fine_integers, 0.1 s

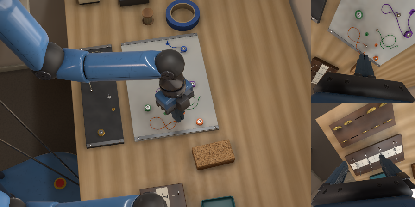R 482 -188 93, 0 0 -100, 0 100 0, 94. L 525 166 67, 12 -13 -98, 74 68 0, 1. Base. Camera 538 -501 1372, -5 47 -88, 100 7 -2
48159,-18754,9270,36,31411,-5,9400,52538,16593,6743,11974,27299,-1079,147,0,0,0

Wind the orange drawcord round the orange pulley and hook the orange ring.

48140,-18759,9272,36,31411,0,9400,56624,15394,4109,11371,27543,-1028,0,-1,-2,1
